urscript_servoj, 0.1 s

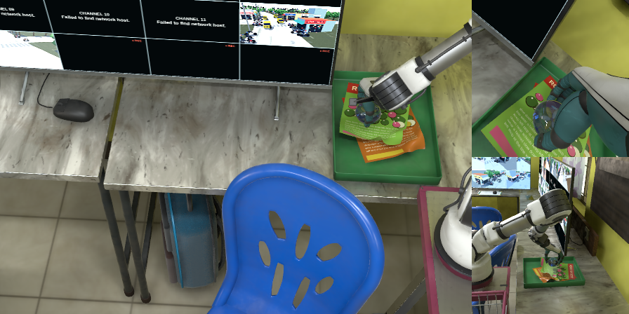R joints -66 -56 -114 140 56 -65 -56, 476 -513 56, 0 0 -100, 11 -99 0, 58, tips 15 9 124, 21 81 125, 3 83 125, -13 78 121. Camera 727 697 1490, 4 -59 -81, -100 -6 0
servoj([-1.1540, -0.9799, -1.9849, 2.4519, 0.9817, -1.1278, -0.9856])
rq_move(102)
set_thumb([0.015, 0.009, 0.124])
set_index([0.021, 0.081, 0.125])
set_middle([0.003, 0.083, 0.125])
set_ring([-0.013, 0.078, 0.121])

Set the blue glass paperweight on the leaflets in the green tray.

servoj([-1.0653, -0.9535, -1.9557, 2.4903, 0.9247, -1.0153, -1.1166])
rq_move(141)
set_thumb([0.016, 0.028, 0.122])
set_index([0.021, 0.069, 0.124])
set_middle([0.004, 0.074, 0.123])
set_ring([-0.013, 0.077, 0.121])
